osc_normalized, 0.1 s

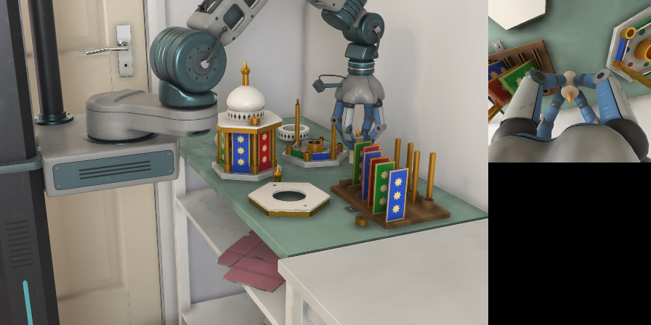R 600 -35 857, 0 0 -100, 85 52 0, 25, tips 0 -22 157, 23 0 157, 0 23 158, -22 0 157. Base. Camera -173 -1286 1304, 34 88 -33, 93 -37 -1

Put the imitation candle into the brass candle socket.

[-0.047, 0.090, 0.086, 0.000, -0.002, 0.044, 0.87, 0.000, 0.000, 0.000, 0.000, 0.000, 0.000, 0.000, 0.000, 0.000, 0.000, 0.000, 0.000, 0.000, 0.000, 0.000]
